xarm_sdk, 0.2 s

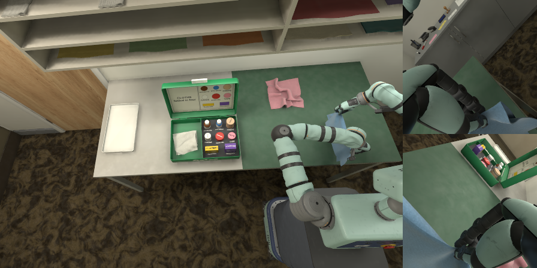R 570 -95 163, 1 2 -100, -1 100 2, 0, tips 12 29 103, 18 36 103, 3 38 102. L 352 -110 163, 0 -3 -100, -1 100 -3, 0, tips 13 -27 104, 18 -37 104, 4 -36 104. Base. Camera 40 578 1209, 39 6 -92, -2 -100 -7
right.set_servo_cartesian([569.9, -94.8, 162.6, 178.8, 0.5, -179.3])
right.set_gripper_position(0)
right.move_thumb(11.9, 29.5, 103.5)
right.move_index(17.6, 36.4, 103.3)
right.move_middle(2.9, 38.3, 101.8)
left.set_servo_cartesian([352.4, -110.0, 163.1, -178.4, 0.2, -179.5])
left.set_gripper_position(0)
left.move_thumb(12.8, -26.5, 104.2)
left.move_index(17.8, -37.4, 103.8)
left.move_middle(3.6, -36.0, 104.0)
base.move(0.0, 0.0, 0.0)

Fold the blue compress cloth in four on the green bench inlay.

right.set_servo_cartesian([558.2, -94.7, 166.1, 178.7, 0.3, -179.3])
right.move_thumb(16.0, 55.3, 91.5)
right.move_index(15.1, 20.6, 94.0)
right.move_middle(3.7, 34.9, 100.0)
left.set_servo_cartesian([341.4, -110.6, 166.7, -178.4, 0.1, -179.6])
left.move_thumb(16.6, -55.7, 90.9)
left.move_index(14.3, -19.8, 93.6)
left.move_middle(4.7, -28.4, 99.1)
